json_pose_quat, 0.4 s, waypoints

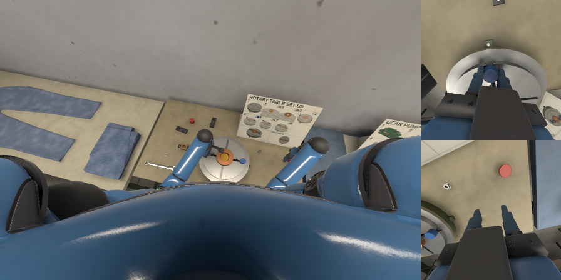R 296 -460 138, 0 0 -100, -42 -91 0, 46. L 384 6 85, 0 -1 -100, 82 -57 0, 33. Base. Camera 91 -3 899, 42 -2 -91, -5 -100 0
{"right": {"position": [0.296, -0.460, 0.138], "rotation": [0.001, 0.976, -0.218, 0.002], "gripper": 0.046}, "left": {"position": [0.384, 0.006, 0.085], "rotation": [0.004, 0.886, 0.463, -0.004], "gripper": 0.033}, "base": [0.000, 0.000, 0.000]}

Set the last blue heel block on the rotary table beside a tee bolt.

{"left": {"position": [0.384, 0.006, 0.086], "gripper": 0.046}}
